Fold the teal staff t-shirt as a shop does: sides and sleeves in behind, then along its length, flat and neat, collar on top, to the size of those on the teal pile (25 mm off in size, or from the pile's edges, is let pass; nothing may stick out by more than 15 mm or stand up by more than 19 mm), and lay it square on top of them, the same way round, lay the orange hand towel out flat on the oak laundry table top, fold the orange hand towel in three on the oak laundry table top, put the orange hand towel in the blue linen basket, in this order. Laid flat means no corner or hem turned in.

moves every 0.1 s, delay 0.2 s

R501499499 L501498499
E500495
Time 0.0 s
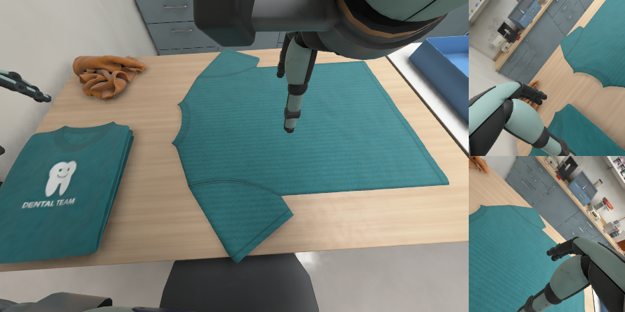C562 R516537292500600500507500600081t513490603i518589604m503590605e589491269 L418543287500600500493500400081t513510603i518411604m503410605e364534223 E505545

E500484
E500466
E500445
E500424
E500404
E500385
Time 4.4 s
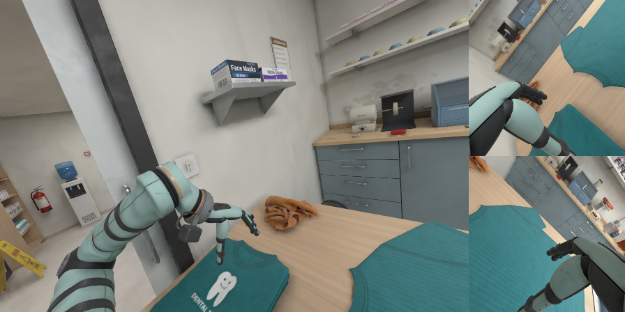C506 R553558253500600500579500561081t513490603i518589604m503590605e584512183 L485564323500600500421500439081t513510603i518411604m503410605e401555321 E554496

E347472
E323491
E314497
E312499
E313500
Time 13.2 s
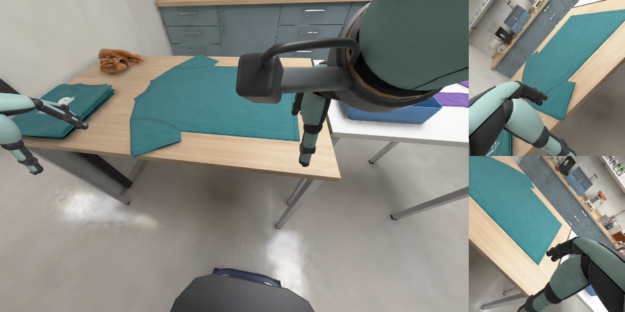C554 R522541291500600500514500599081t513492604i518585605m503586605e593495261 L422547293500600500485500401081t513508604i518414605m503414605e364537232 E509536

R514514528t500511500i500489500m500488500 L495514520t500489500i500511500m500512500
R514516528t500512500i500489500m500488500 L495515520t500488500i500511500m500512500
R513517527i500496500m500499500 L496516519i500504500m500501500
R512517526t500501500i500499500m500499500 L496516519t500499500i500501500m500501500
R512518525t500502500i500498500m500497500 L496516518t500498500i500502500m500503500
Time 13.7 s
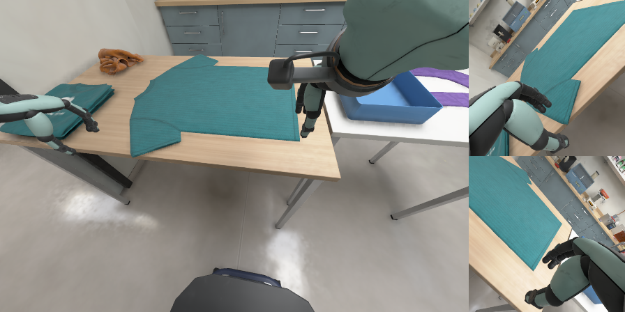C554 R528549306500600499514501599045t513510605i518568606m503568605e597502263 L419555303500600499485499401045t513490605i518433606m504432605e365538233 E509536

R512519524t501509499i500491499m500494499 L496516518t500491499i500508499m500506499
R512520522t500501500i500498500m500498500 L496517517t500499500i500503500m500502500
R511521522t500506499i500496499m500498499 L496518516t500495499i500504499m500502499
R510522521t499497500i500502500m500500501 L497518516t500503500i500498500m500500501
R509522520 L498518516i500498500
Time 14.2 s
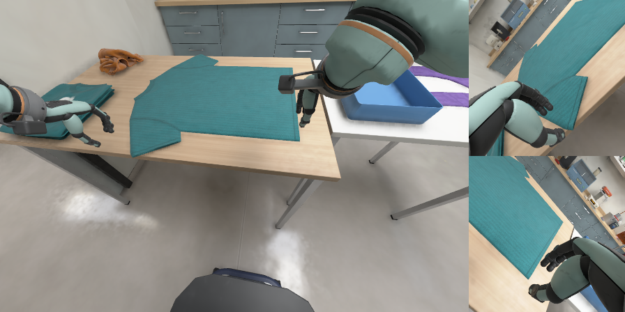C554 R534560320500600499514501599031t513519604i518561605m503563605e600510267 L416566314500600499485499401031t513482604i518439605m504437605e365536236 E509536

R509522520 L497518515
R509523519t500498500 L497519514
R508524517i500501500m500500499 L498520514
R508526516 L499520513m500500499
R508527516 L499520512
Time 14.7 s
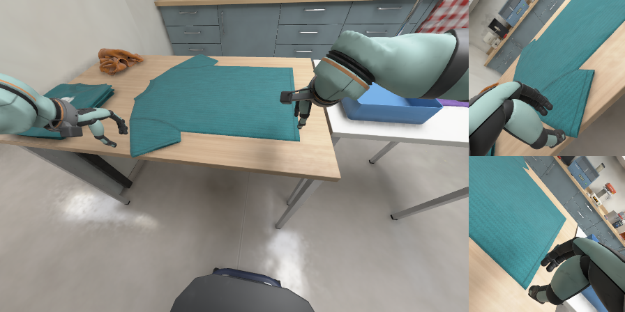C554 R539573333500600499514501599034t512516604i518562605m503563606e600519271 L414577324500600499485499401035t513484604i518437605m504437606e367533240 E509536

R506526513 L499519511
R505523510 L499517509
R504517507 L499512506
R503511504 L500507503
R501505501 L500503500
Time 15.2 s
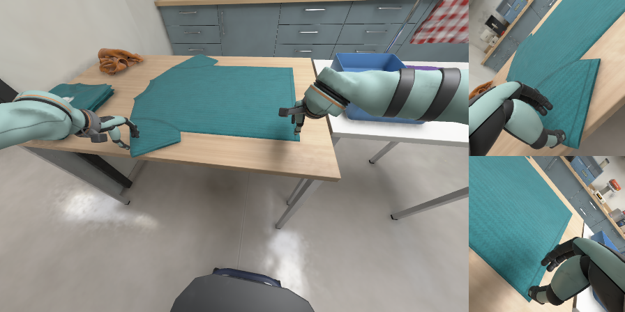C554 R542589341500600499514501599035t512515604i518563605m503563605e598529274 L413589331500600499485499401035t513485604i518437605m504437605e371525247 E509536

hold
R501498499
hold
hold
hold
L501497498
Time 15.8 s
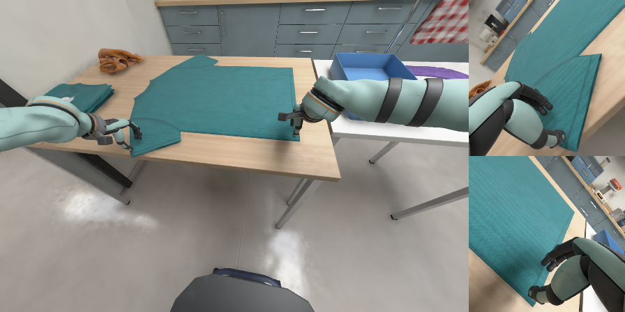C554 R543592343500600500514500599035t512515604i518563605m503563605e598531275 L413592332500600500485500401035t513485604i518437605m504437605e372523249 E509536

R501497498 L501495498
L501496498
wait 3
R501499499
R501500499 L501499498
R501502499 L501501498
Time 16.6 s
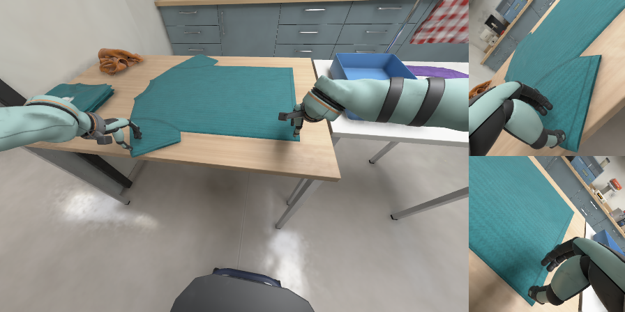C554 R543592343500600500514500599035t512515604i518563605m503563605e598531275 L413592332500600500485500401035t513485604i518437605m504437605e372524249 E509536

R501502499 L501501499
R500501499 L501501499
R500501499 L500501498
R501501499
hold
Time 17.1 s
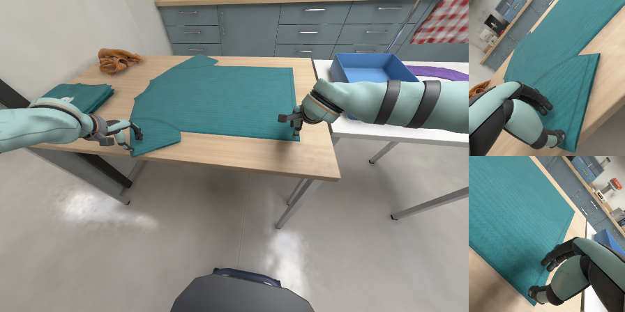C554 R543593343500600500515500599035t512515604i518563605m503563605e598531275 L413593332500600500485500401035t513485604i518437605m504437605e372523250 E509536

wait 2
Rt500505500i500495500m500496500 L501498499t500495500i500505500m500504500
hold
Rm500496500 Lm500504500
Rt500504500i500496500m500496500 Lt500496500i500505500m500504500
Rt500503500i500496500m500496500 Lt500497500i500504500m500504500
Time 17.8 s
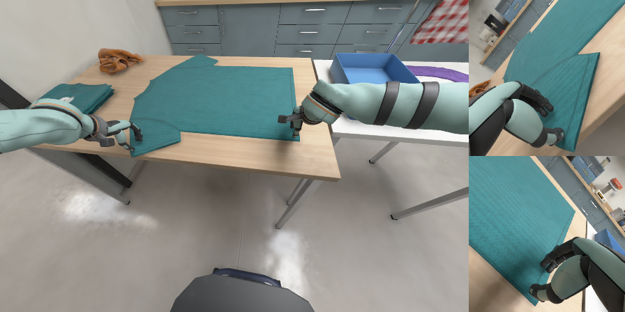C554 R543594343500600500514500599028t513519604i518559605m504560605e598532275 L413593332500600500485500401028t513481604i518441605m504440605e373523250 E509536

Rt500503500i500496500m500496500 Lt500497500i500505500m500504500
Rt500503500i500495500m500496500 Lt500496500i500505500m500504500
Rt500504500i500495500m500496500 Lt500496500i500505500m500504500
Ri500495500m500496500 Lt500496500i500505500m500504500
Rt500504500i500495500m500496500 Lt500496500i500505500m500504500
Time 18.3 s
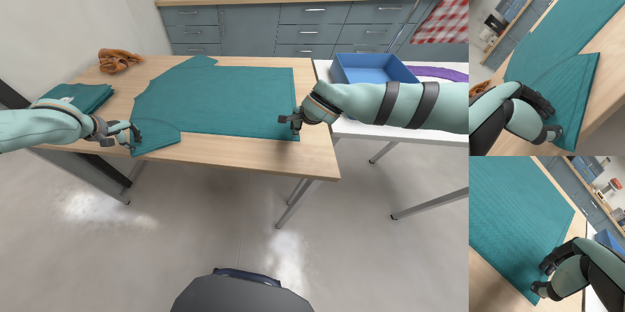C554 R543594343500600500514500599018t513523604i518553605m504554605e598532275 L413593332500600500485500401017t513476604i518447605m504446605e373523250 E509536

Rt500504500i500495500m500496500 Lt500496500i500505500m500504500
Rt500504500i500495500m500496500 Lt500496500i500505500m500504500
Rt500504500i500495500m500496500 Lt500496500i500505500m500504500
Rt500504500i500495500m500496500 Lt500496500i500505500m500504500
Rt500504500m500496500 Lt499496500m500504500
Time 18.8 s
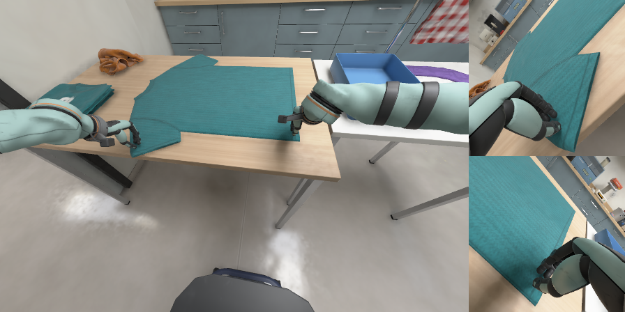C554 R543594343500600500514500599006t513529604i518546605m504549605e598532275 L413593332500600500485500401005t513471604i518454606m504452605e373523250 E509536

Rt500504500m500495500 L500499498t499496500m500505500
R500500499t500504500 L500500498t500495500
R500501499t500504500 L501501499t500496499i500503499m500501500
R501501498t500505498i500495498m500499499 L501501499t502486495i499510496m500503498
Rt501514494i499489495m500496497 L501501498t502485494m500504498
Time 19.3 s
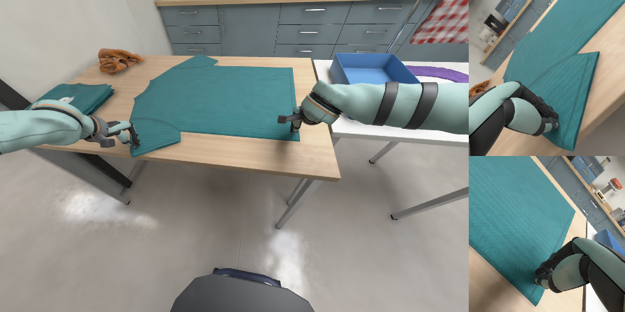C554 R543594343500600500515500599000t513533605i518543606m504542605e598532275 L413594332500600500485500401000t513466605i518457606m504458605e373523250 E509536

R501500499t502515493i499489495m500495497 L501501498t501494498i499504498m500501499
Rt501506498i499495498m500499500 L500500498t501498499i499503499
R500500499t501502500i498498500m500500501 L500500499i499502499
Rt501501500i498499500 L500501499t501498499
R501500499 L501501498
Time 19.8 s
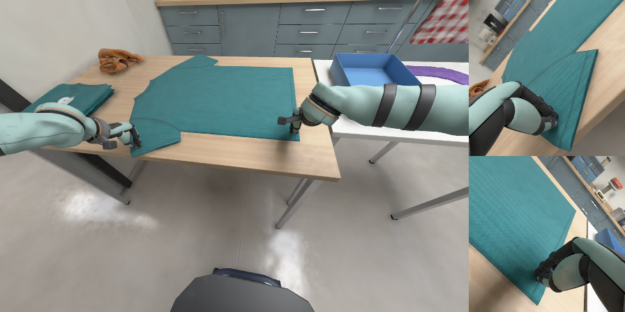C554 R543595343500600500514500599000t512536603i519541605m503541604e598532275 L413596332500600500485500401000t512464604i518457606m504458604e373522251 E509536

R501500499 L501500498t502491497i499508497m500502500
R501500498 L501500499t503479491i498515493m500506498
R501500498 L500500499t505470484i497520489m501509495
R501500499i500498499 L500500498
R500500500t502514494i499488495m501496498 L500500498
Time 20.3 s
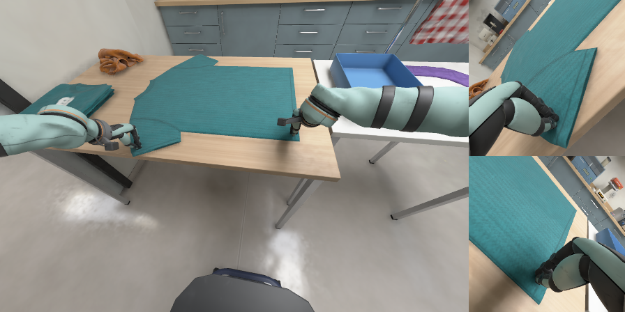C554 R543596343500600500514500599000t512535604i518542605m503541605e598533276 L413597332500600500485500401000t510463603i518462604m503460604e374521252 E509536

Rt504524487i498481490m501492495 L500500499
R500500499t505529484i496480488m501491494
Rt505526486i495484491m500491495 L500500498
Ri497484491 Lm502507496
hold
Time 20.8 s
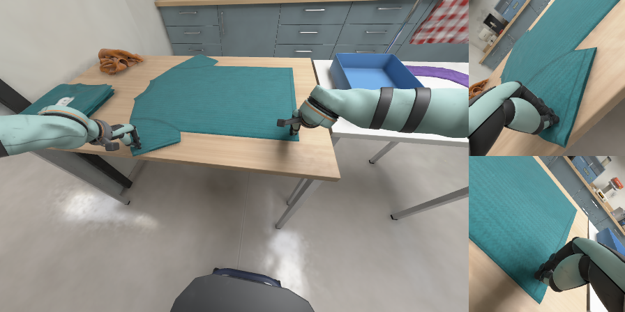C554 R543597343500600500514500599000t511540602i518536603m503541604e598533276 L413597332500600500485500401000t510459602i518464603m502460603e374521252 E509536

Rm500491495
Ri497484490
hold
Ri497484490
Rt506523487
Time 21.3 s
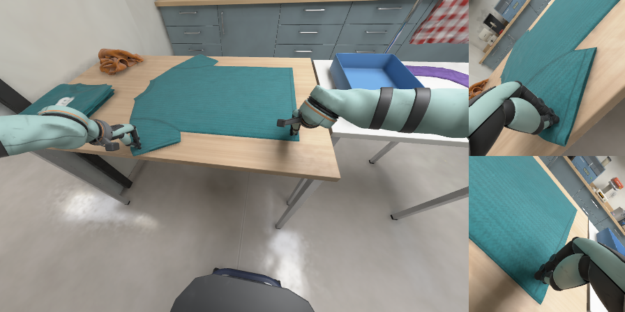C554 R543597343500600500514500599000t510541602i517536603m502541604e598533276 L413597332500600500485500401000t510459602i518464603m502460603e374521252 E509536

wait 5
R500495499 L500496498
R500492499 L500492498
R500490499 L500489499t506477487
R501490499 L500489498
R501494499 L501492498
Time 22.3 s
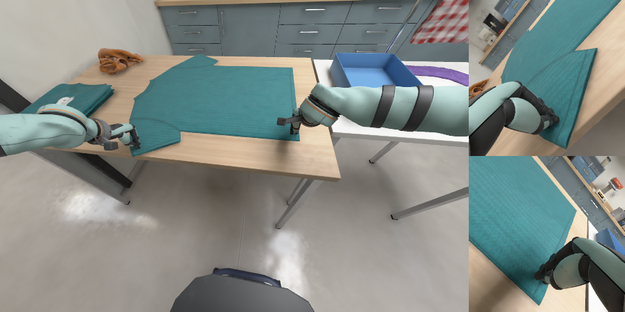C554 R543595343500600500515500599000t510542602i517535603m502540604e598532275 L413596332500600500485500401000t510459602i518464603m502460604e373522251 E509536

Lm502508496
Rt503503499i499500500m502498499 Lt504488495i499506497m502504499
Rt502499500i501503501m502499500 L500498499
Rt501497501i501504502m501500501 Lt504487494i498507496m500506497
Rt501498500i502502501 Lt503492497i498504498m500504498
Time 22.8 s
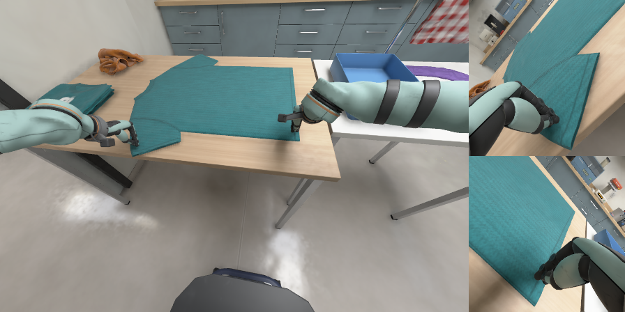C554 R543593343500600500514500599000t510542602i517536603m502541604e598531275 L413594332500600500485500401000t511459602i518463604m504459605e373523250 E509536

Rt500498500 Lt501498499i499500500m500502499
Rt500497500m500501500 Lt500500499i499499501m500501500
R501498499t499490501i502507502m499507501 L501497499t500508501i501494502m499493501
R501498499501500500500t499480501i502518503m499515501 L501496499501499500500t500519501i502483502m499487501
Rt499475501i503523502m499521501 Lt500525501i502477502m499479501
Rt500481501i501520502m501513500 L500497498500500500500i500480500m500484500
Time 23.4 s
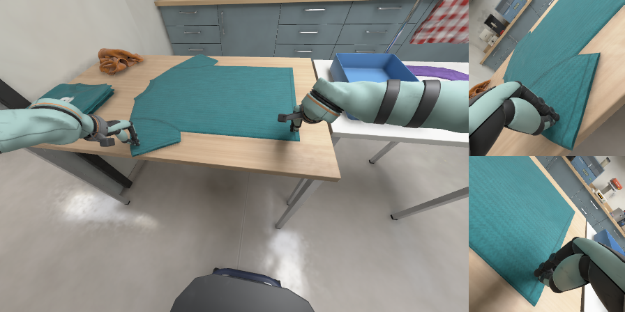C554 R543593343500600500514500599000t510537602i520541605m502544606e598531275 L413593332500600500486500401000t511461602i519460605m503456605e373523250 E509536

Rt501490501i500512499m501510500 Lt500512500i499487499m501489499
Ri499507498m501504499 Li498494499
Ri498502498 Lt501502501i499498500m501498500
Rt501500500i498501499 Li499500500
Lt501500501i499501500
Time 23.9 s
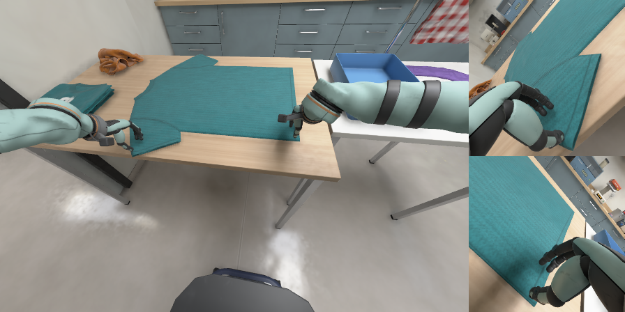C554 R543593343500600501514499599035t511515604i521563606m503563606e598531275 L413593332500600500486500401035t511485604i519436606m503437605e372523249 E509536

Rt501500500i499500500 L501499499
R500501499t501500501i499500500 L500501499t501499500
R500503499 L500502498
R501504499 L501502498
R501504498 L501503498
R501503498 L501503499
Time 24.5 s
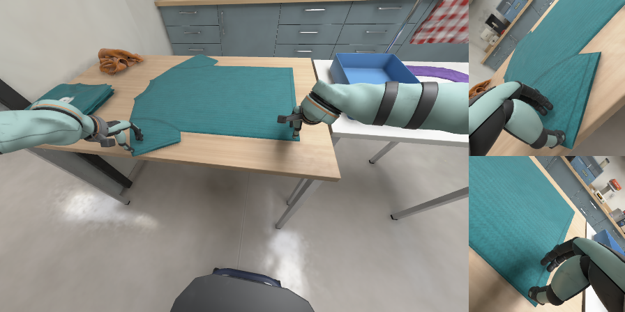C554 R542594343500600501515499599036t512515604i518564606m503563605e598532275 L413594332500600500486500401035t512485604i518437606m503436606e373523250 E509536

R500502499 L501501499
R500501499 L500500498
L500499498
hold
hold
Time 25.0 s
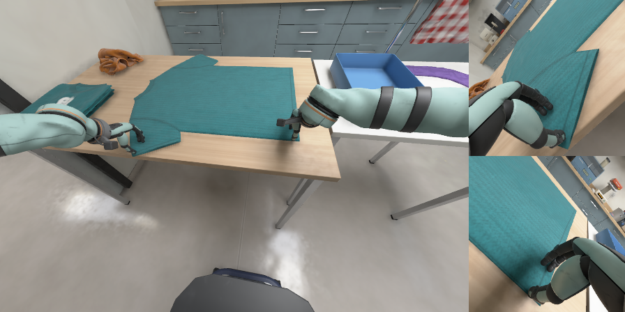C554 R542596343500600501514499599036t512515605i518564606m503563605e598533276 L413596332500600500486500401035t513484604i518437606m503436606e373522251 E509536

R501499499
R501500499 L501499499
R501501499 L501500499
R501502499 L500500498
R501503499i499499499m501500500 L500501498
Li500499499
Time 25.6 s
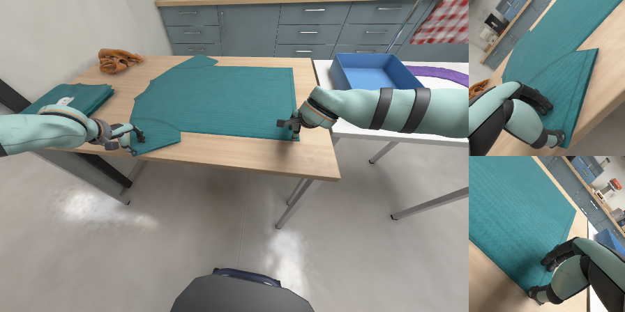C554 R543597343500600501514499599036t512515605i518564606m503563605e598533276 L413597333500600500486500401035t513484604i518437606m503436605e374521252 E509536

R501502499
Rt501501500
Lt500501500m500501500
Rt501501499
R500501499 L501501499
Li499500501
Rm500501501 Lt501501501
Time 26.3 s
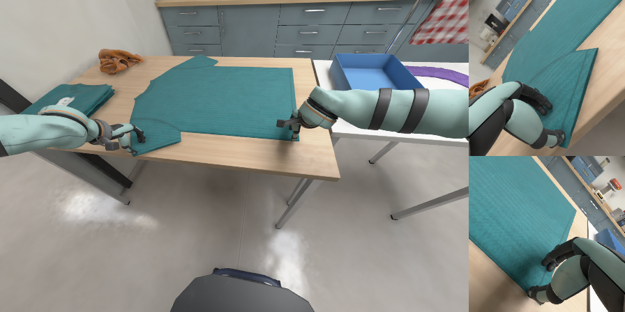C554 R543597343500600501514499599035t513515605i517563605m504563605e598534276 L413597333500600501486501401035t513484604i518436605m503436605e374521252 E509536

Ri500500501
hold
Rt500500501 Lm501501500
hold
Ri501501500
Li501500500
Rt500504500i500495500m500496500 Lt501496500i501505500m500504500
Rt500505500m500495500 Lt501494500i500506500m499505500
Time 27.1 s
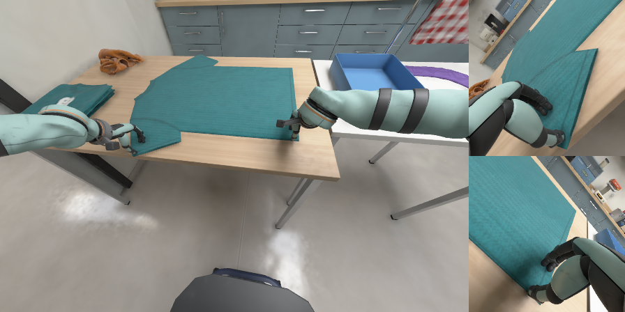C554 R542597343500600501515499599035t513516605i518563606m504563605e598534276 L413597333500600500486500401035t512484605i517437606m504437605e374521253 E509536

Rt500505500i500494500
Rt500505500i500493500m500495500 Lt501494500i500506500m500505500
Rt499505500i500493500m500495500 L499501499t500494500i500506500m500505500
Rt499505500i500493500m500495500 Lt500494500i500506500m500505500
Rt500505500i500492499m500495500 Lt500493500i500507500m500505500
Rt500505500i500492499m500495500 L500501498t500493499i500507499m500505500
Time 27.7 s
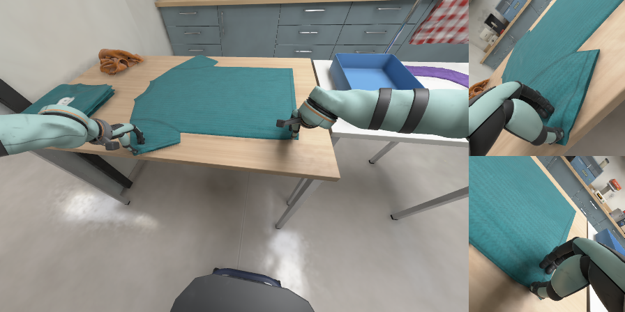C554 R542597343500600501514499599022t513522605i518557606m504557605e598534276 L413597333500600500486500401024t512480605i518444606m503443605e374521253 E509536

Rt500506500i500492499m500495500 Lt500492499i500507499m500505500
Rt500506500i500494500m500495500 Li500507500m500505500
Rt500506500i500494500m500495500 Lt501495500m500505500
R501501499t500507499i500494499m500495500 Lt501495500i500506500m500505500
Rt500507499i500493499m500495500 Lt500495500i500508498m500506500
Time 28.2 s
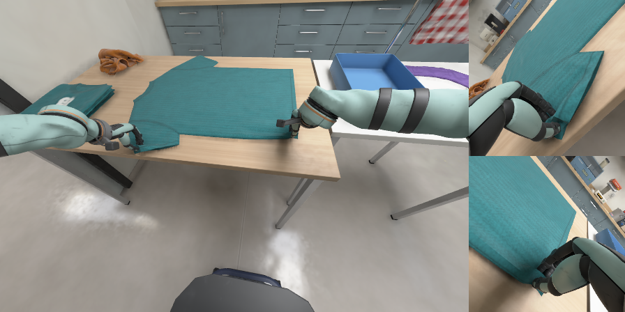C554 R542597343500600501514499599007t513529605i518548606m504550605e598534276 L413597333500600500486500401008t512472605i518452606m503450605e374521252 E509536

Rt500508499i500493498m500495500 Lt500494500i500508498m500506500
Rt500503499i499498499m500494499 Lt500493500m500506500
Rt500506498i499496499m500498499 Lt500498499i499503499m500507499
Rt501519493i498488496m500494497 L499501499t501488496i499508497m500505498
Rt503530487i498481491m500491495 Lt503475490i497516493m501508495
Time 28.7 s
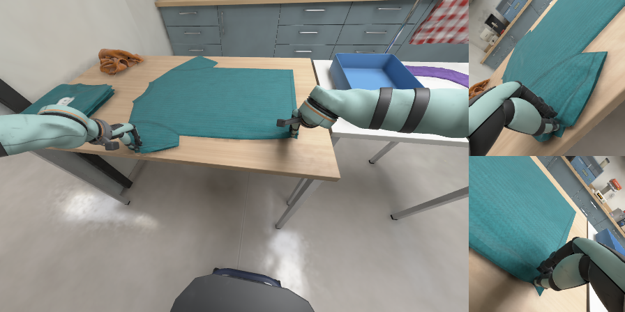C554 R543596343500600501514499599001t513531606i519544606m504545606e598534276 L413597333500600501486501401000t512469606i519458606m503456606e374521252 E509536

Rt504536482i497477488m501489494 Lt505465483i496522488m501511493
Lt505464481i496522487
hold
R500502499t504534482
hold
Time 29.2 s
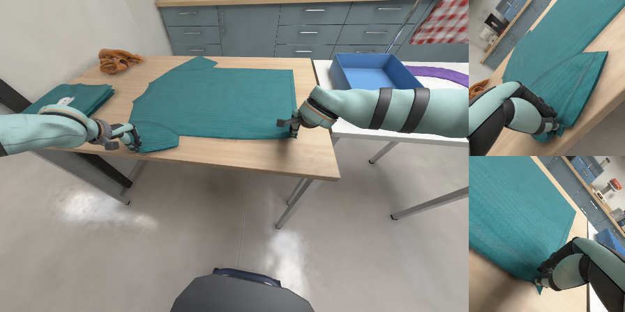C554 R543597343500600501514499599000t513532605i518543606m507544605e598534276 L413597333500600500486500401000t513468606i519458605m505459606e374521252 E509536

hold
hold
L500501499
hold
hold
hold
hold
R500501499
hold
R500502499
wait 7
R500499497 L500498497
R500497494499500501500 L500495495
R499495490 L499492492
R498494487499499500500 L498490488
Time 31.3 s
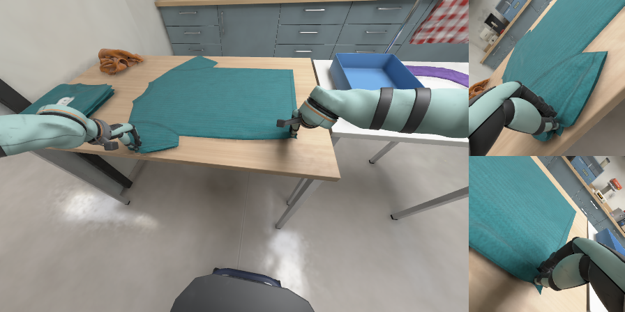C554 R542596342500600501514500599000t514532605i518543606m507544605e598533276 L413596332500600500486500401000t513468605i519458606m505459606e373522251 E509536

R499495485 L499491486
R499496484500500500500 L499494485
R498497484 L499495485
R498498484 L498496484
R499498484 L498496484
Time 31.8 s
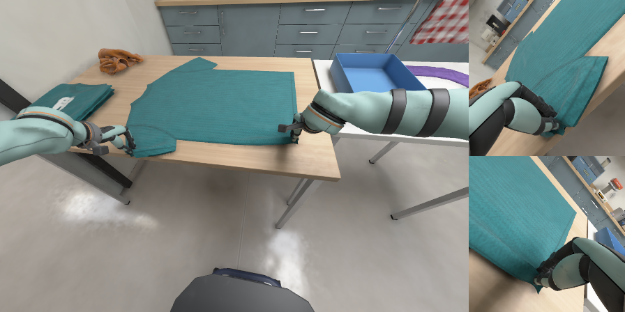C554 R541594335500600500514500599000t514532605i518543606m507544605e600531274 L412593326500600501486501401000t513468605i519458606m505459606e368530243 E509536

R498498483 L498496484
R498498483 L498497483
R498498483 L498498482
R498498482 L498497481
R498499482 L498497481
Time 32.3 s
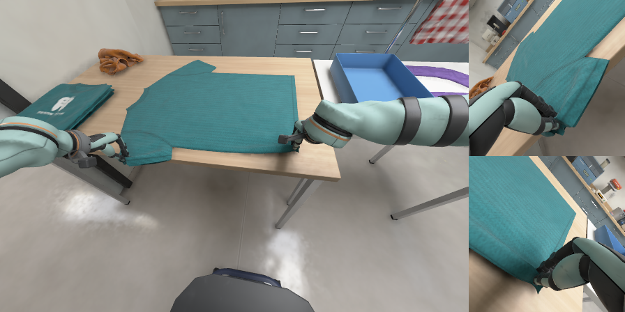C554 R540594326500600500514500599000t514532605i518543606m507544605e602529272 L411592317500600501486501401000t513468605i519458606m505459606e364539234 E509536

R498499482 L498498480
R499498481 L498498480
R498498481 L498498480
R498499483 L498498481
R499499487 L498498485
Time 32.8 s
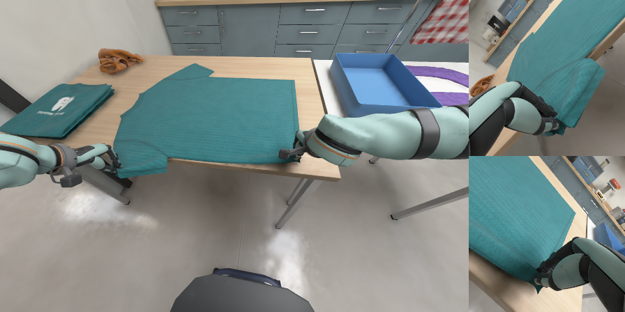C554 R539593317500600500514500599000t514532605i518543606m507544605e604527270 L409591307500600501486501401000t513468605i519458606m505459606e363547223 E509536

R499499490 L499498489
L500499494
hold
R501499499
hold
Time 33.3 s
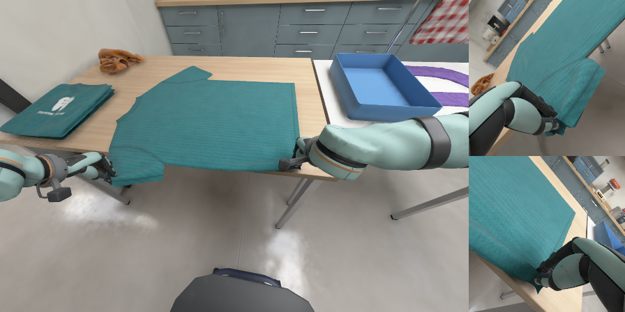C554 R538594312500600500514500599000t514532605i518543606m507544605e604527270 L408591301500600500486501401000t513468605i519458606m505459606e364550216 E509536

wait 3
Le500515503
Le503534504
Le506543506
Le509542509
Le511542510
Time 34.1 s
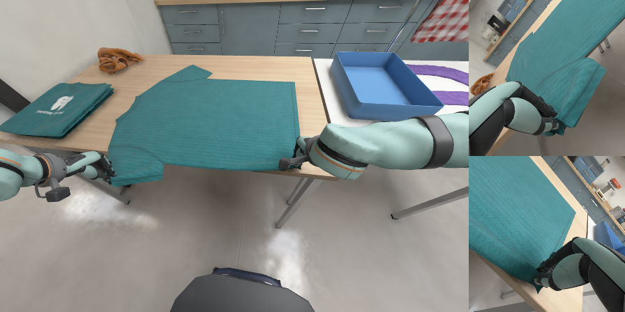C554 R538593311500600499514501599000t514532605i518543606m507544605e604526270 L408591301500600500486500401000t513468605i519458606m505459606e364557216 E509536

Le514542513
L501498499e516539515
R501497499 L501494500499501501500e508520513
R501495500501501500500 L501490501e500499511
R501494500 L501486503
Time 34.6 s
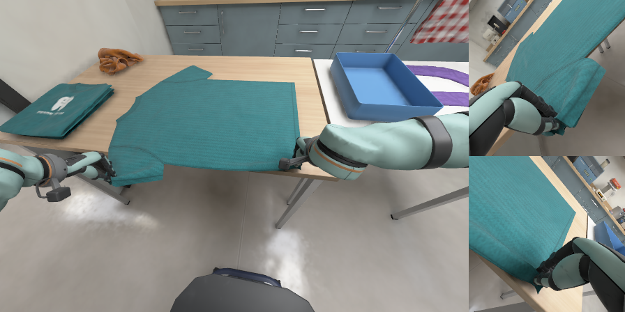C554 R538593311500600499514501599000t514532605i518543606m507544605e604527270 L408591301500600500486500401000t513468605i519458606m505459606e371581221 E509536

R501494501 L502483505
R501493503 L502479510
R501491504 L503475513
R502490505 L504475515
R502491505 L504475517
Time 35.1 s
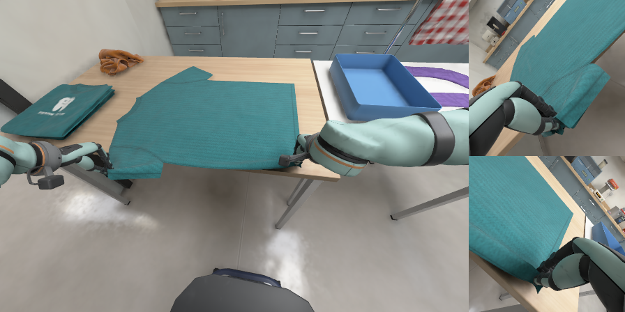C554 R538591313500600500515500599000t514532605i518543606m507544605e604526270 L409584305499600499485499401000t513468605i519458606m505459606e369575229 E509536

R502492506 L504476518e498479524
R502491507 L504478519
R502492507 L504479521
R502492507 L504480522
R502493507 L505482522
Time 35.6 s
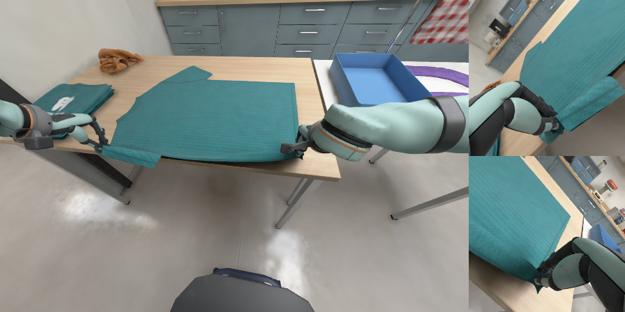C554 R539587316500600500515500599000t514532605i518543606m507544605e604523269 L411571315499600499485499401000t513468605i519458606m505459606e366561240 E509536

R502494507 L505484523
R502494508 L505486524e506478519
R502494509 L505487525
R503496509 L505489526
R503496508e500502501 L505491526e510492523
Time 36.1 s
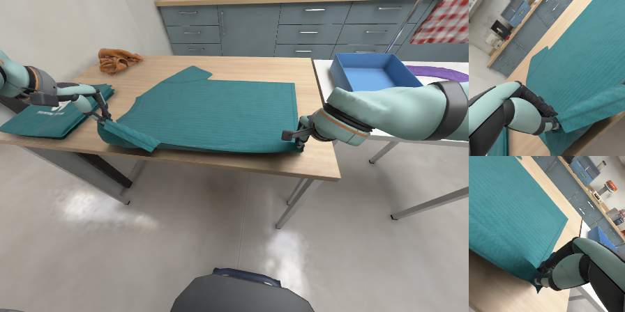C554 R539584321500600500515500599000t514532605i518543606m507544605e604523269 L413563329499600499485499401000t513468605i519458606m505459606e368546251 E509536

R502497508 L505494527
R502498509 L506496528
R502499509 L506500528
R502499510 L507502527
R502500509 L507504526
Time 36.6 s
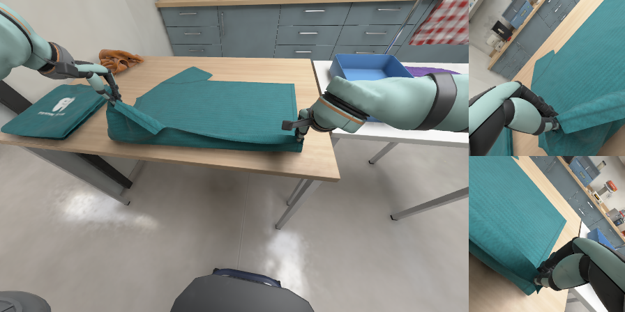C554 R540583327500600500515500599000t514532605i518543606m507544605e603523270 L415559345500600499485499401000t513468605i519458606m505459606e374543264 E509536

R503500508500500500500 L507507526
R503501508 L506510526
R502503508 L506512524
R502504508 L506514523
R502504507 L506515523
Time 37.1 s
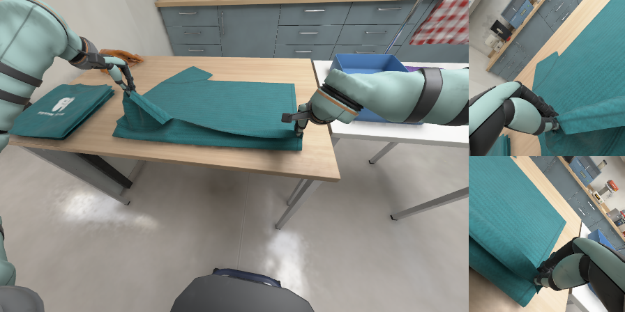C554 R541584333500600500515500599000t514532605i518543606m507544605e601525271 L417563360500600499485499401000t513468605i519458606m505459606e383549278 E509536

R502504506 L505516522
R502504506 L505518520
R502505506 L505519519
R501505506 L505520519
R501505506 L504520518
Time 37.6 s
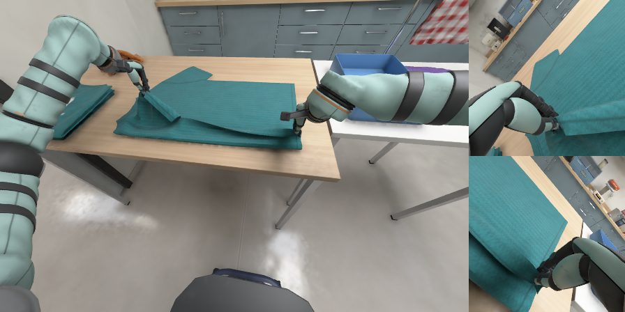C554 R542587337500600500515500599000t514532605i518543606m507544605e600527273 L419572373500600499485499401000t513468605i519458606m505459606e392555286 E509536

R502506506 L504520517
R502506505 L504521516
R502506505 L504520516
R502505504 L503517513
R501503503 L502515510
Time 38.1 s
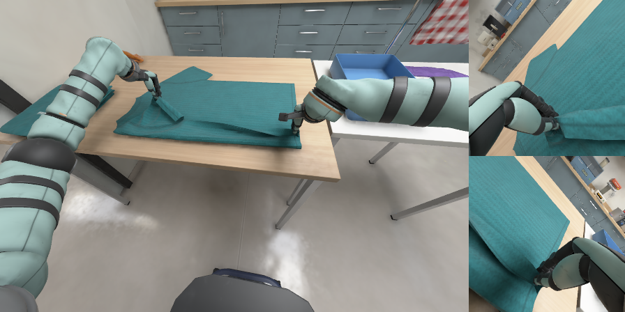C554 R542591341500600500515500599000t514532605i518543606m507544605e599530274 L421585384500600499485499401000t513468605i519458606m505459606e401559292 E509536

R501502502 L502510507
R501501501 L502507504
L501503501501500500500
R500499499
hold
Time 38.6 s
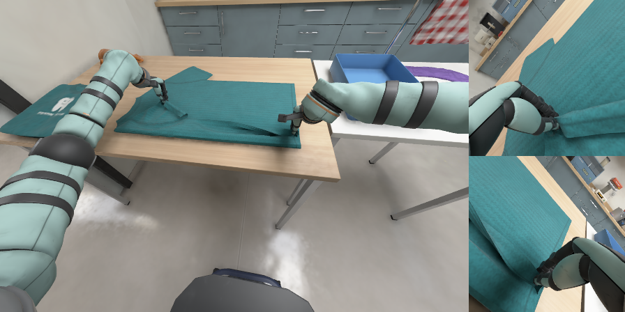C554 R543594343500600500515500599000t514532605i518543606m507544606e598532275 L422593390500600499485499401000t513468605i519458606m505459606e408561296 E509536

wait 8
Lt504466482i496523487
Rt502525488i498486493m497494496 Lt503475488i497515492m499505495
Rt500503497i499504499m497506499 Lt501496497i499496500m498491500
Rt499485499i500516500m497517500 Lt500514499i500482500m499483500
Rt500481500i501519500m498514500 Lt500519500i500479500m498480501
Rt500480500i501519499m498515500 Lt500521500i498480499m499484500
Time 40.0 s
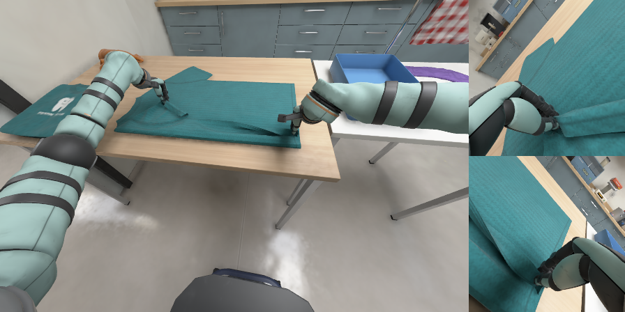C554 R543594344500600500515500599000t513533605i517545606m505546605e598532275 L422594391500600500485500401000t513467605i519457606m505457605e408561296 E509536

Rt500491500i500509499m499507500 Lt500510500i499491499m499492500
Ri500502499 Lt500503500i499498500
Rt500501500i500499500 Lt500499500
hold
Li500501500
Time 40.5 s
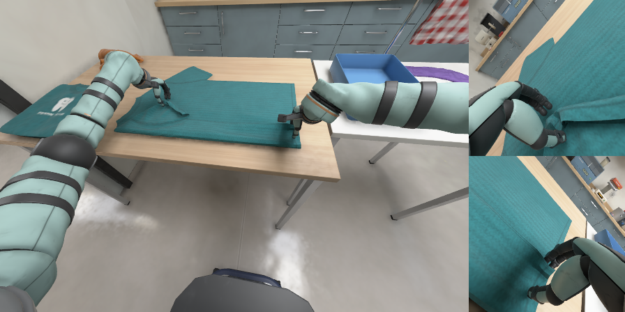C554 R543594344500600500515500599037t513515605i518564605m503563605e598532275 L422594391500600500485500401037t513486605i518436605m503437605e408561296 E509536

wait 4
R501499500 L501498499501500500500
R501499502 L501498501503500500500
R501499504 L502498503504500499500
R502498506 L502498505505500499500
R502498508 L502497506507499499500
R502499510 L503497507508499499500
